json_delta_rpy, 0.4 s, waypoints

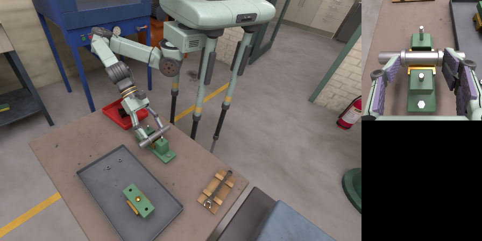R 492 338 86, -21 72 -66, 96 28 0, 71. Base. Camera 687 808 620, -42 -60 -69, -86 50 8

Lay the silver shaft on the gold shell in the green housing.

{"arm": {"position": {"x": -1.0, "y": -0.2, "z": -13.6}, "rotation": {"roll": 0.4, "pitch": 0.1, "yaw": 0.0}, "grip": 0.52}, "base": {"forward": -0.1, "left": 0.0, "turn_left": 0.0}}
